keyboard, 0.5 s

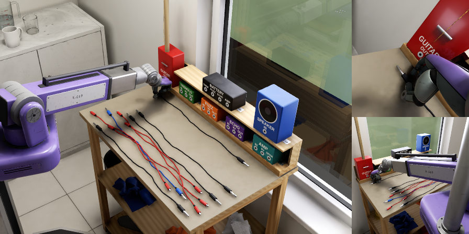R -78 1205 1758, 1 100 8, 51 -7 86, 8, tips 18 29 104, 18 67 105, 6 36 87, -9 31 79, -18 32 70. Base. Camera 2053, 0 61 80, 100 0 0

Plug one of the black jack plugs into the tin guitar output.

> a1 f12 index 0 -1 0
